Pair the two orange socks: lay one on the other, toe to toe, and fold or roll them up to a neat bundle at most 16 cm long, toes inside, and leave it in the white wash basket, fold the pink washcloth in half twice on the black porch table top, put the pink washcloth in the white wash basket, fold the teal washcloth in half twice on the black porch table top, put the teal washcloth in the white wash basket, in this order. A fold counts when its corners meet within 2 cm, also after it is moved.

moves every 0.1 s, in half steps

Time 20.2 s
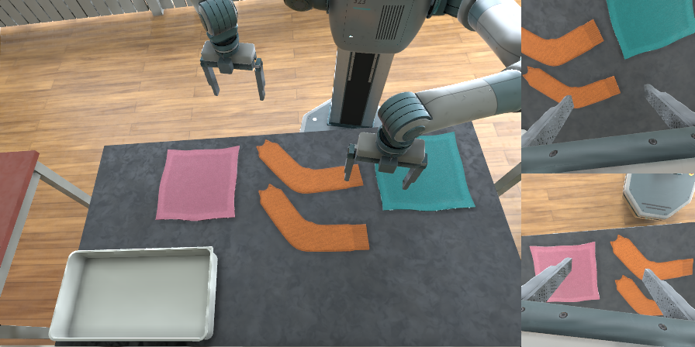C562 R463684413500600500598500479128e431600491 L551692342500600500598500478128e629636375

R502498502 L504498503
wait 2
Re500492490 L502500502e498498498
R504500501e498484488 Le499494496
Re494478485 Le499490494
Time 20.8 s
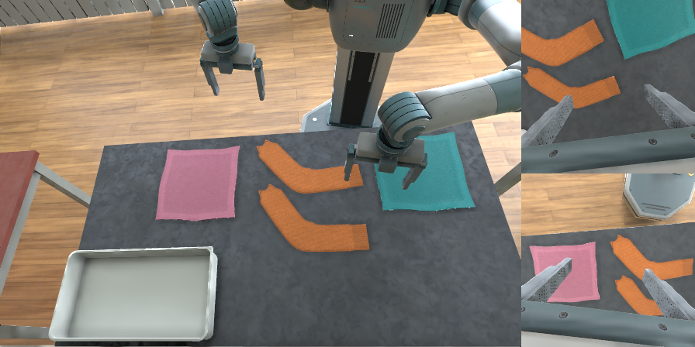C562 R463684413500600500598500479128e431599490 L551692342500600500598500479128e629636375

R504500503e495476483 Le501488494
Re493474483 Le501486494
Re493470483 Le501482492
Re491466478 Le501480492
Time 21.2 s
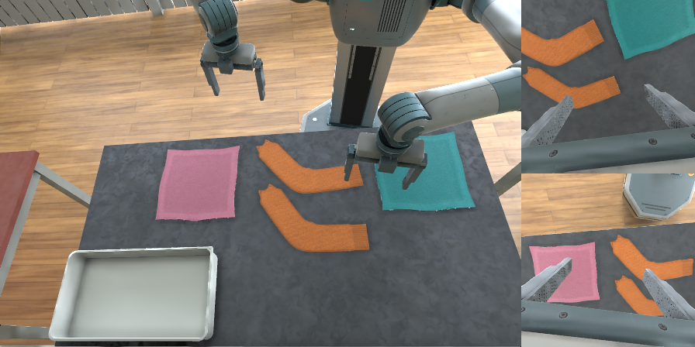C562 R463684413500600500598500478128e430595489 L551692342500600500598500479128e630633374

Re492464476 L504500501e501480492
Re492462474 Le501478492
Re492462474 Le501478492
Re492462474 Le501478494
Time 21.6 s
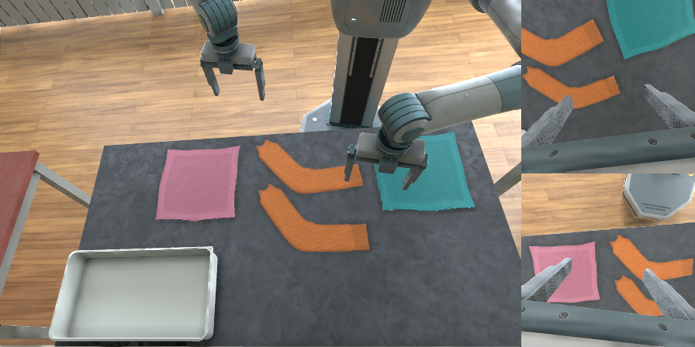C562 R463684413500600500598500479128e428588486 L551692342500600500598500478128e631629373

Re494462473 Le499478494
Re494464473 Le499478494
Re494464473 L502498502e499478496
Re496468473 Le499480496
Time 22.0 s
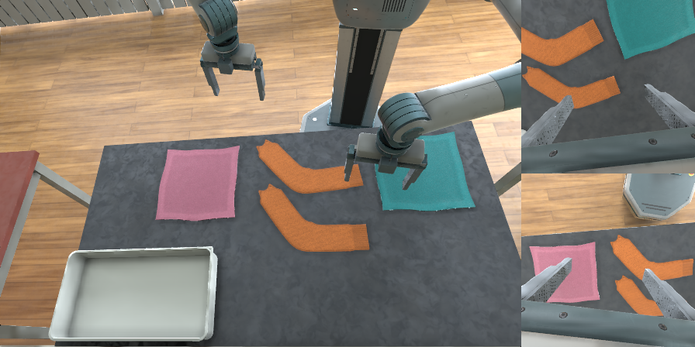C562 R463685413500600500598500479128e427582482 L551692342500600500598500479128e631625372

Re496470475 Le499482496
Re498474477 L504498503e498486498
Re497478479 Le498486498
R502496502 L504496503
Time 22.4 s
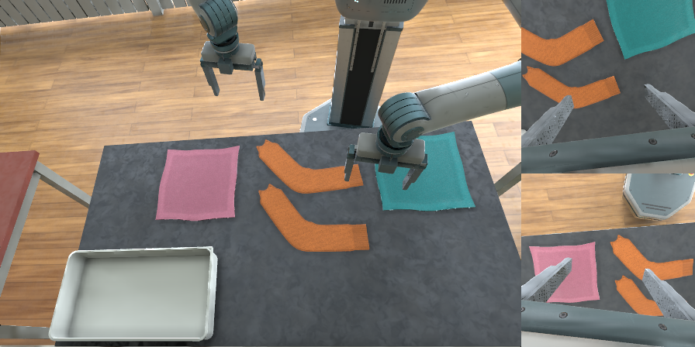C562 R463685413500600500598500479128e426577479 L551692342500600500598500479128e632621371

Re498488486 Le496494499
hold
hold
hold
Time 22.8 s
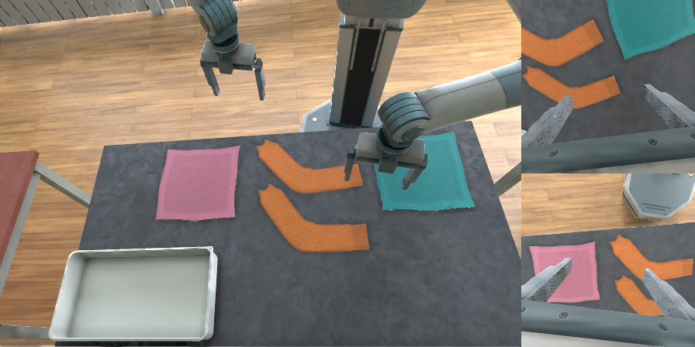C562 R463685413500600500598500478128e426576478 L551692342500600500598500478128e632620371

R504496501
hold
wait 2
B500498501
B501492503
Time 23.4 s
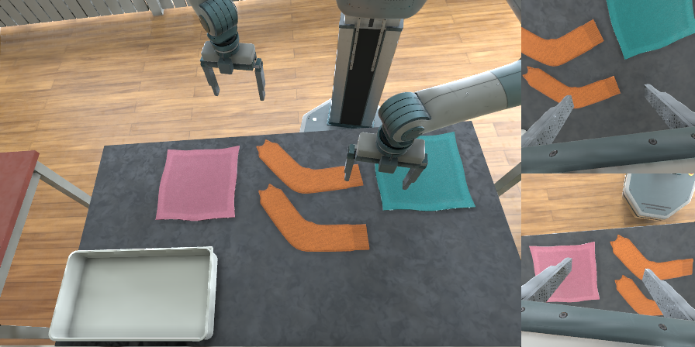C562 R463684413500600500598500479128e426576478 L551692342500600500598500479128e631620371

B503481508
B504470512
B505460516
B507452519
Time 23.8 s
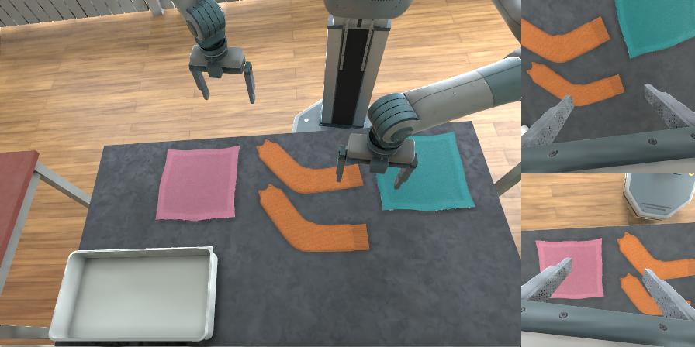C562 R454684410500600500598500482128e416575474 L545692342500600500598500482128e625620374

B508445522
B509440524
B509437526
B510435527
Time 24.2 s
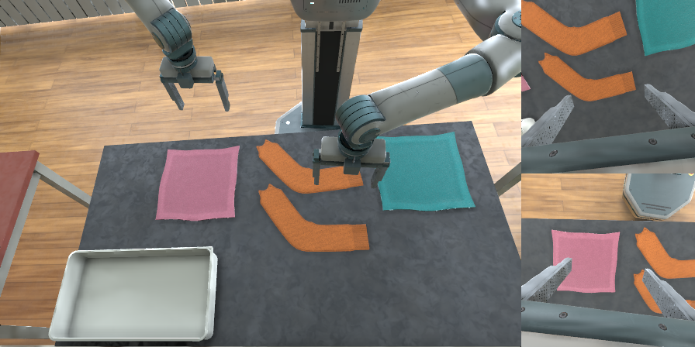C562 R435684403500600500599500489128e394576465 L530692342500600500599500489128e609620379

B510436526
B510438525
B509442524
B507448522
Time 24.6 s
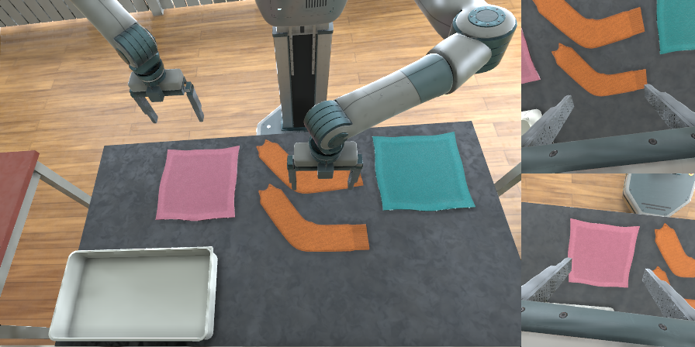C562 R417685394500600500600500497128e372575452 L516692340500600500600500497128e592620383

B506456518
B505465514
B504474510
B502485506
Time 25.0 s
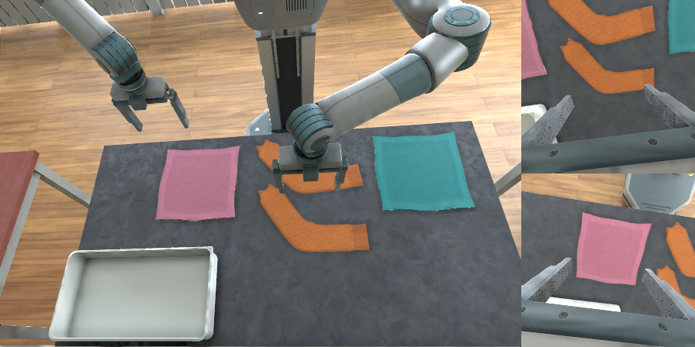C562 R408684389500600500600500500128e359575444 L509692339500600500600500500128e583620385

hold
hold
hold
hold
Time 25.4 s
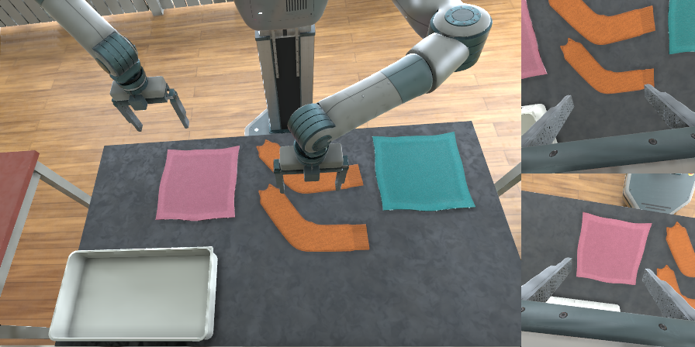C562 R409684389500600500600500501128e358575444 L510692339500600500600500501128e582620385

hold
R496500501
hold
hold
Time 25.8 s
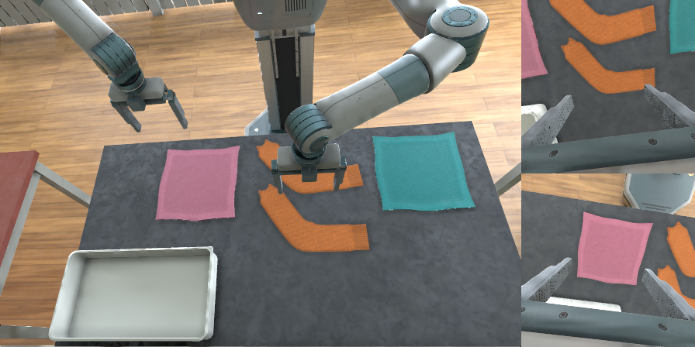C562 R407684389500600500600500501128e357576444 L509692339500600500600500501128e581620385

hold
hold
hold
hold
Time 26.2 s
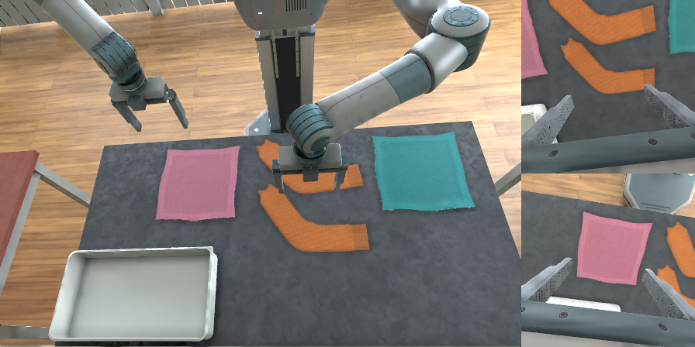C562 R408684389500600500600500501128e357575444 L509692339500600500600500501128e581620385

hold
hold
L497500506501498504500
L490502509503498507500
L480504511506496513500
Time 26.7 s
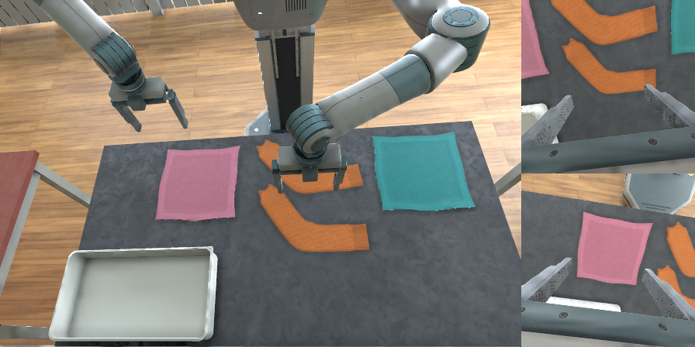C562 R408684389500600500600500501128e357576444 L509692339499600501600501501128e582621385

L471506513507494517500e498512498
L461506518511490522500e504512501
L452506520512488526500e500516498
L441502523515484531500e506522501
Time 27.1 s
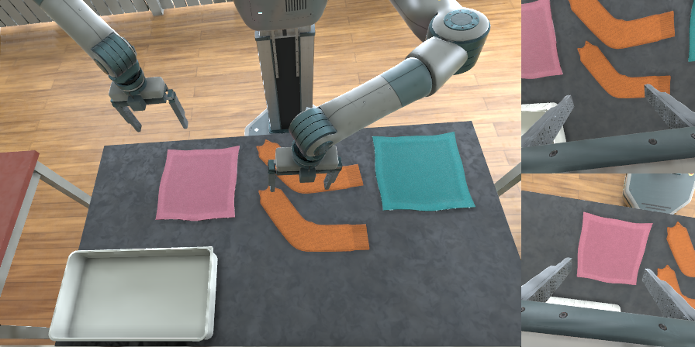C562 R408684389500600500600500501128e357575444 L502693342487599506599512506128e582622385

L433500523518482537500e504526499
L423494524521478542500e510532502
L416488520523476546500e510536502
L410482519524474551500e512542502
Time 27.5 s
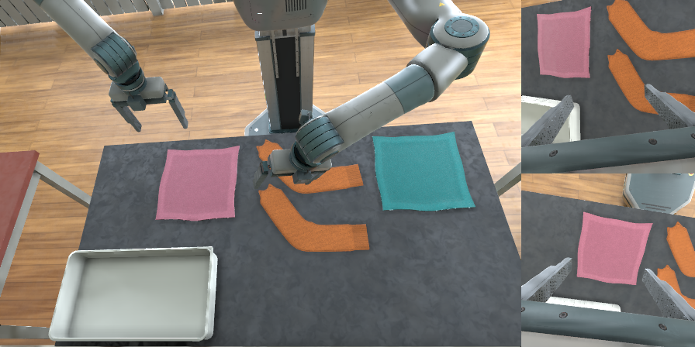C562 R408684389500600500600500501128e357576444 L490693345465593514593532520128e584627385

L407476513524472553500e510542500
L406470507524470553500e506546501
L407468501522468552500e504548501
L410466495522466552500e508546503
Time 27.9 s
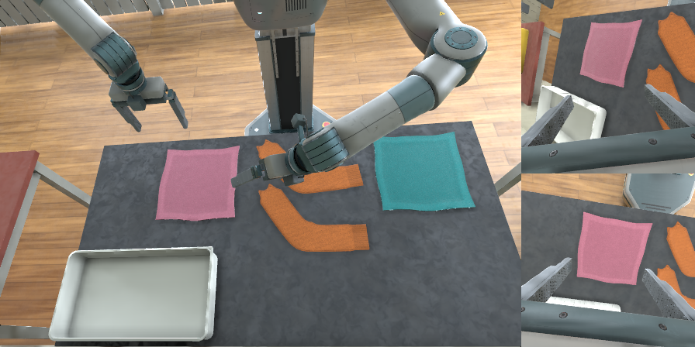C562 R408684389500600500600500501128e357575444 L474689346437576517575553540128e585633385

L415466488522466552500e504548503
L420466481522464552500e505550505
L428464470522460552500e501558504
L438466459522456550500e503560507
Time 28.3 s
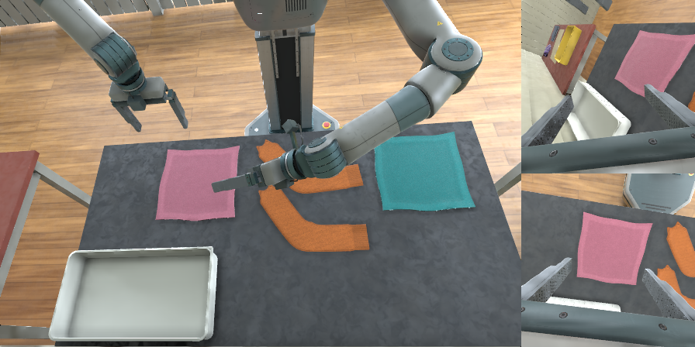C562 R408684389500600500600500501128e357576444 L460684343415552510547565560128e586640386

L452470449524452549500e505562509
L466476438527448545500e504560511
L482486428531444544500e506562513
L497496418532440540500e504562513
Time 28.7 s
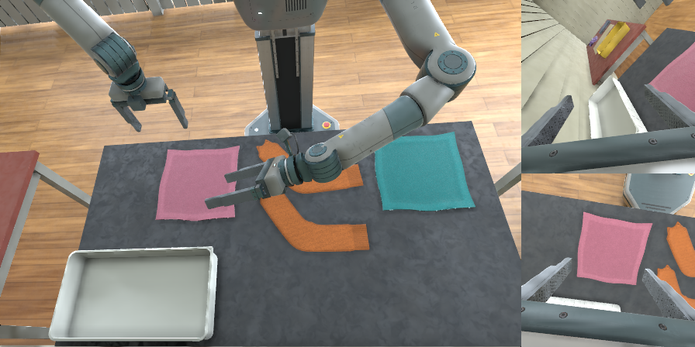C562 R408684389500600500600500501128e357575444 L452680333405528490510561578128e587649387

L517514412535436536500e504566515
L534532408537432533500
L552552409540430529500
L567574414541430523500e503564519
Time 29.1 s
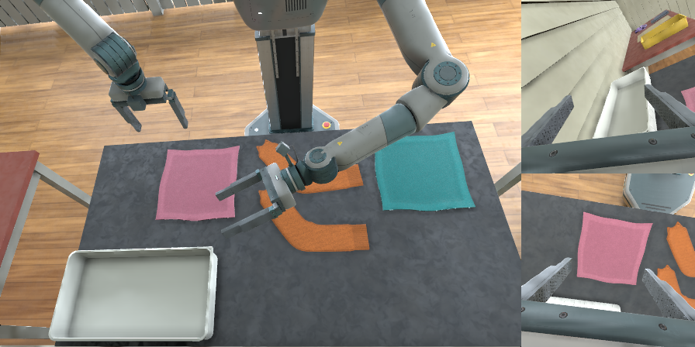C562 R408684389500600500600500501128e357575444 L456684318410515459468542585128e589659390

L582592420544428517500e503564521
L594608433545428511500
L605614442545428508500
L611610454544430505500
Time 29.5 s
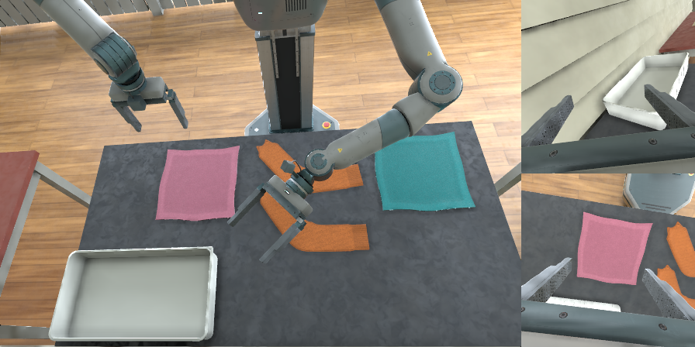C562 R408684389500600500600500501128e357576444 L470701305432523431433517572128e590668393

L615600464542430503500e494532511
L620590475542430501500
L626582486542430501500
L636580496546426502500e492502499
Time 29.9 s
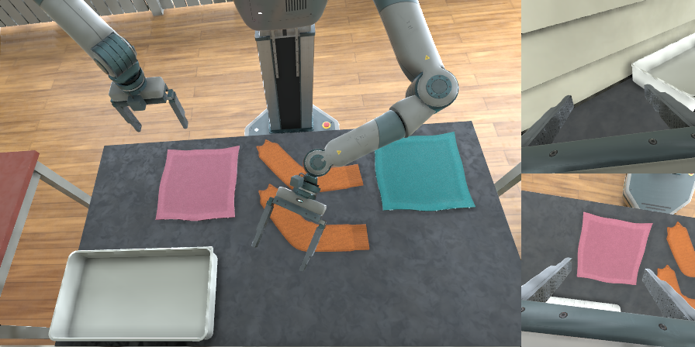C562 R408684389500600500600500501128e357575444 L490717300462541417409501542128e590673395

L649584507553420509500e495492495
L652580513558416518500e497482491
L645572518557416526500e504474490
L632562522554420531500e506468489
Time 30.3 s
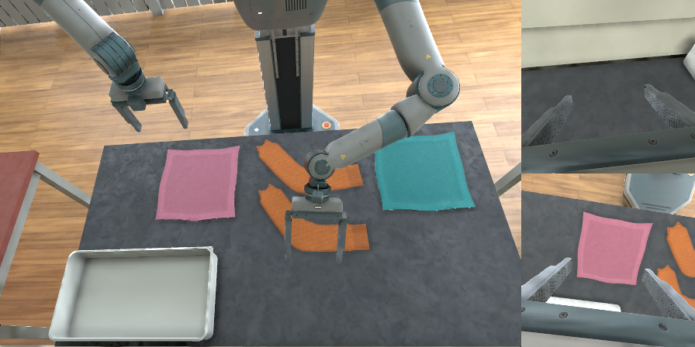C562 R408684389500600500600500501128e357576444 L514731301494565424401487496128e590671395

L615548525549422535500e508468491
L601538529545424536500e508468491
L587530537541428533500e509472493
L576522541539430531500e507472493
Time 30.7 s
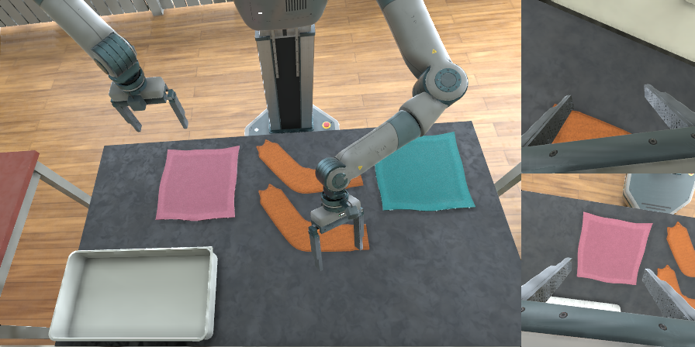C562 R408684389500600500600500501128e357575444 L531739306509583445417475450128e592666393

L566514543538434529500e507472493
L554508543534436526500e505476495
L543502544533440524500e503478494
L537500545531442521500e501478494
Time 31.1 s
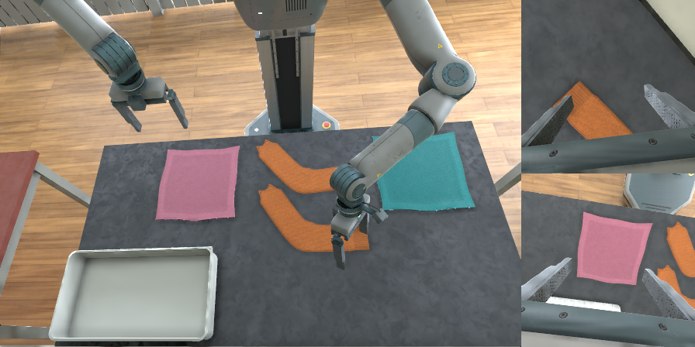C562 R408684389500600500600500501128e357576444 L541741313511594467446478419128e594662393

L530494541527446521500e503478494
L524490540525452518500e505482497
L518488537524456516500e501486496
L513488535522462514500e500488498
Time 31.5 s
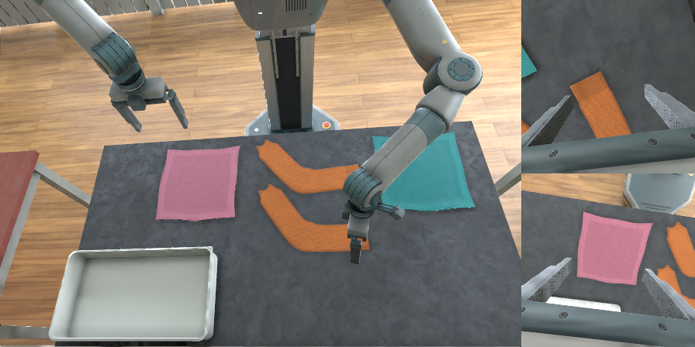C562 R408684389500600500600500501128e357576444 L545740319508598484475487404128e596658392

L510486528518466513500e499488496
L506486525516472511500e497490495
L505486521515476509500e496492497
L503488519511480508500e497492495
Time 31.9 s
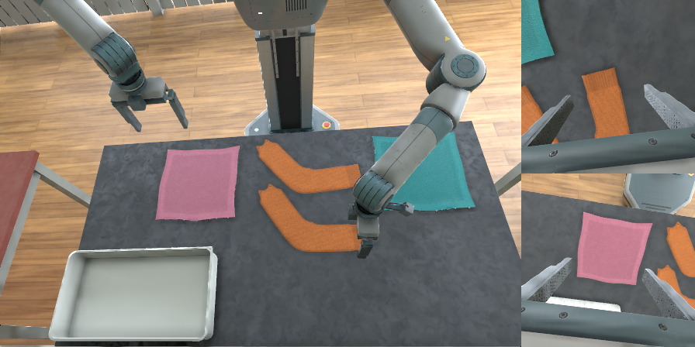C562 R408684389500600500600500501128e357576444 L546738323503600495493496400128e597656392

L504492515509484506500
L504494511505490505500
L503496507504494503500
hold
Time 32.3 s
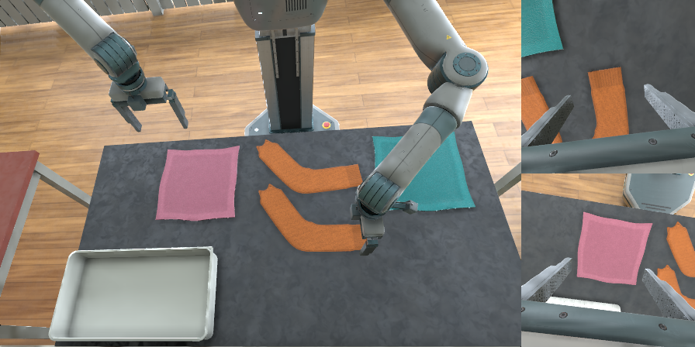C562 R408684389500600500600500501128e357575444 L547737325500600499500499400128e598655392

hold
hold
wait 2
L503496505
hold
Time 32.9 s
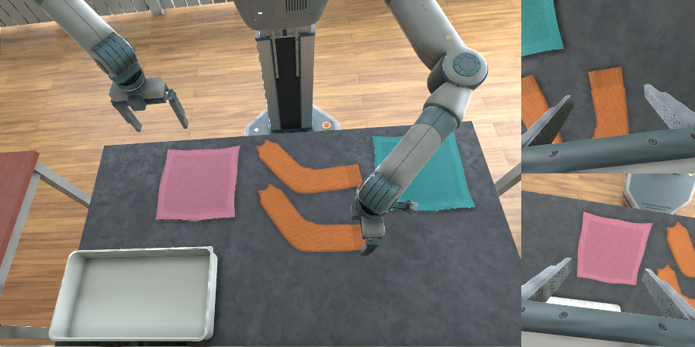C562 R408684389500600500600500501128e357575444 L547737325500600500501500400128e598655392

L503496505
hold
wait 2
R500498502500502500500
R495496503500506500500
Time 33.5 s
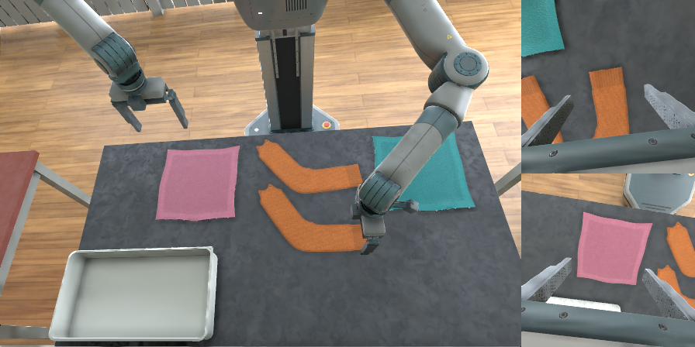C562 R408684389500600500600500500128e357575444 L547737325500600500501500400128e598655392

R487496504498510500500
R479496505498514500500
R472496508498520500500
R466496509498524500500
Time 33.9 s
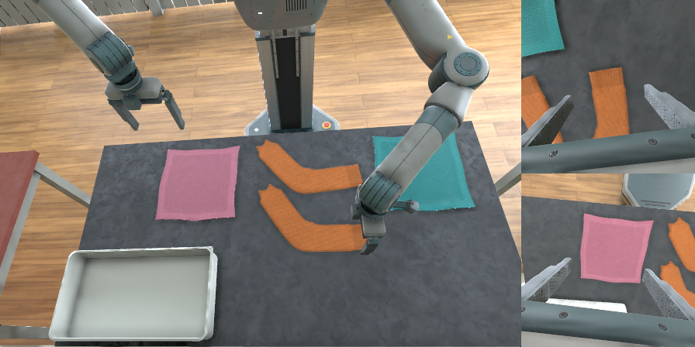C562 R406684389501600500600499495128e355576447 L547737325500600500501500400128e598655392

R460494510496530499500
R456496511496534499500
R451498512496540497500
R449500516497544495500
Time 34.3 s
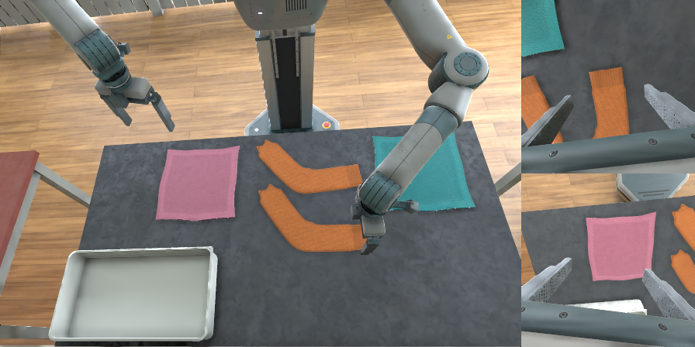C562 R398684390501600497597498475128e351578454 L547737325500600500501500400128e598655392

R446502517497548495500
R446506521499550494500
R445512523499554494500e463542553
R449516526499556492500e461550554
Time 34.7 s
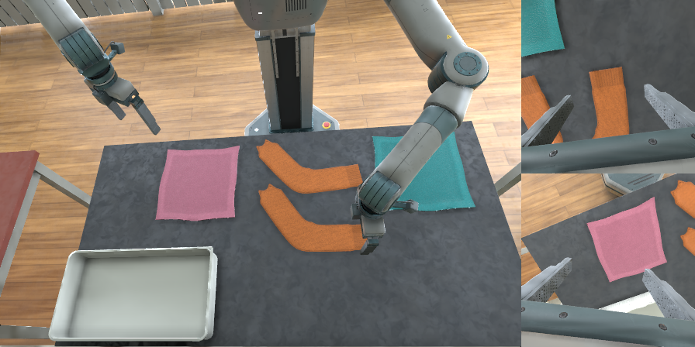C562 R388685393504600495585494448128e344584464 L547737325500600500501500400128e598655392

R453522529500558490500e463558553
R459528530502560488500e463562553
R464536531504562487500e466568547
R475542528505564485500e466578543
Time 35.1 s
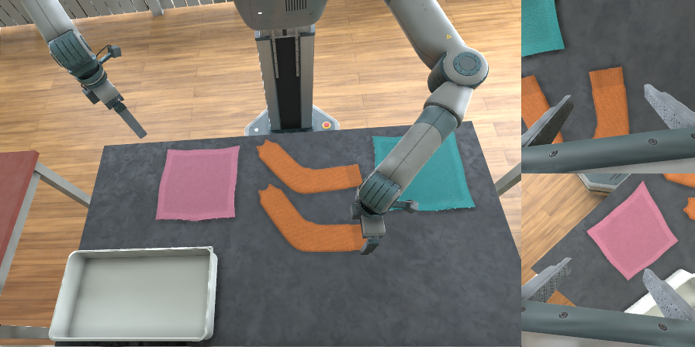C562 R381690398509599494562489423128e338595474 L547737325500600500501500400128e598655392

R484548526507562483500e469584537
R496552524509562481500e470594534
R507558521511560482500e473600526
R519560517512560480500e479608517
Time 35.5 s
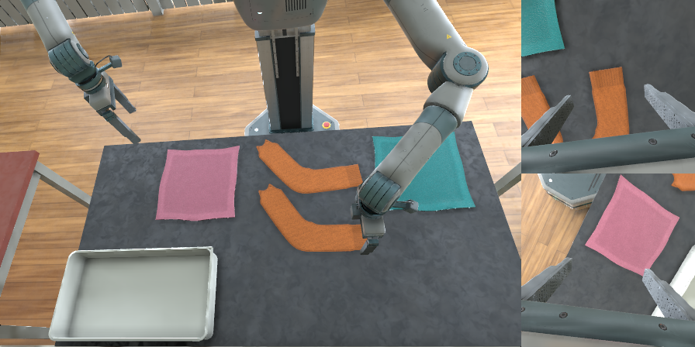C562 R379698401518598493529488405128e333609481 L547737325500600500501500400128e598655392

R533564511513558480500e483616507
R546566506515554480500e487622496
R559566500518552479500
R572564494520548479500e499628469
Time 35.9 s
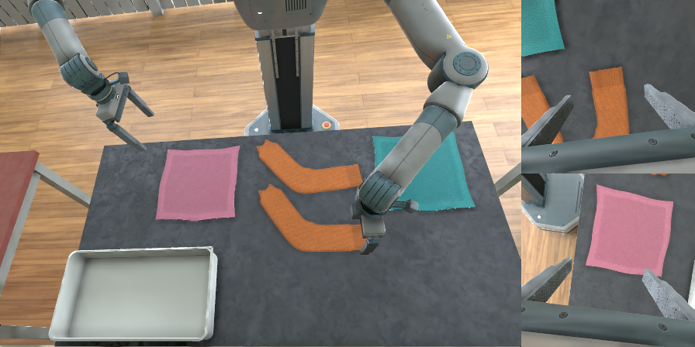C562 R385709402528596494496495400128e330627481 L547737325500600500501500400128e598655392

R583560489521546481500e507626457
R594554483523542484500e513620443
R601548478523538486500e522610431
R607542477522536487500e527596423
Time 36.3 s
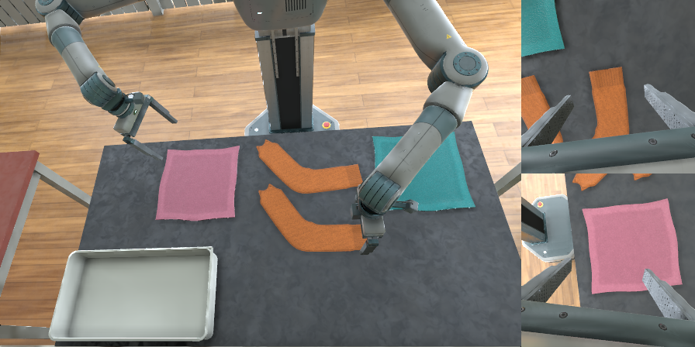C562 R399719399537593499471510405128e332646474 L547737325500600500501500400128e598655392

R612536474524532490500e533588414
R616530475523530494500e538576405
R616522473523526498500e546568396
R616516475520524501500e548552394
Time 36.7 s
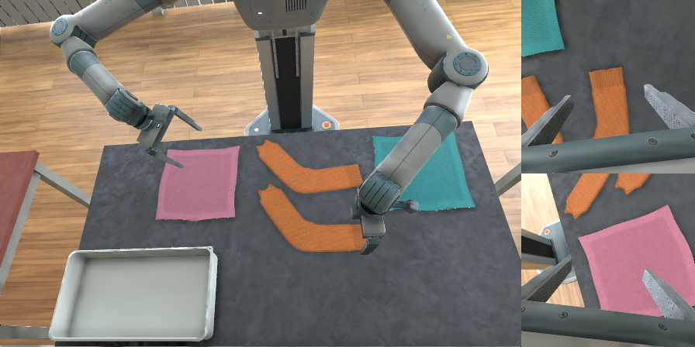C562 R418725395541591504456524414128e338659459 L547737325500600500501500400128e598655392

R611510476520522503500e552540393
R607506477517520507500e557528390
R601502478516518511500e561518389
R595498479514516512500e563506391
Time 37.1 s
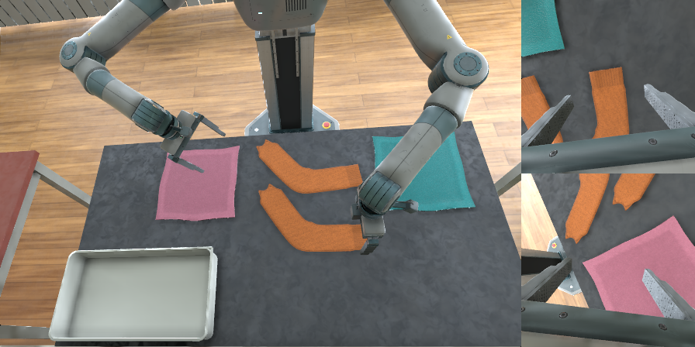C562 R436727390539592510445531423128e346664441 L547737325500600500501500400128e598655392

R588494480512516516500e564496393
R580492481507516517500e566486397
R574490482505516519500e567478402
R566488483503514521500e562468409
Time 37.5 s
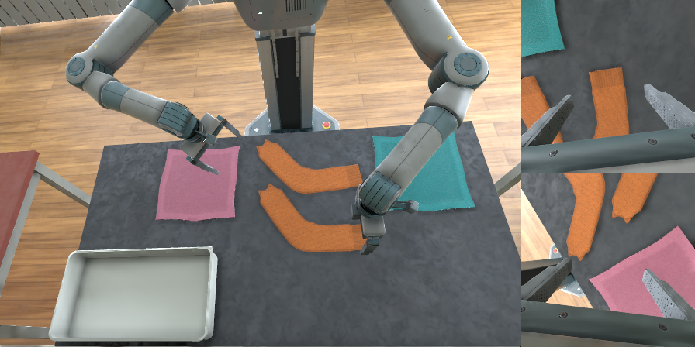C562 R448727387532594512436531429128e357663424 L547737325500600500501500400128e598655392

R558488483501514520500e565468415
R549488484499514520500e561462423
R541488485497514520500e562460429
R535486484496514522500e558456435
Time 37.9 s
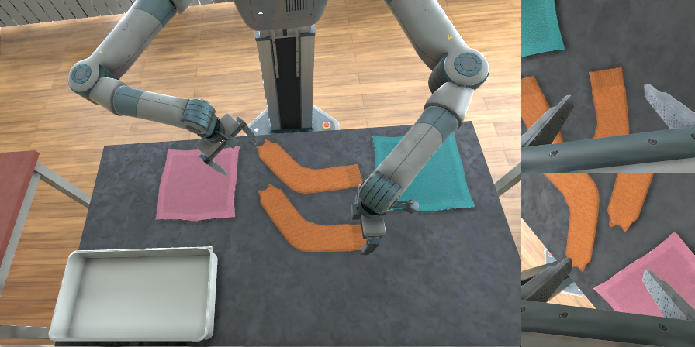C562 R457725384522597510427523435128e367656411 L547737325500600500501500400128e598655392

R529486485495512519500e556458442
R525486484495512519500e553460448
R521486485493510517500e548458455
R514486488493510515500e543462463
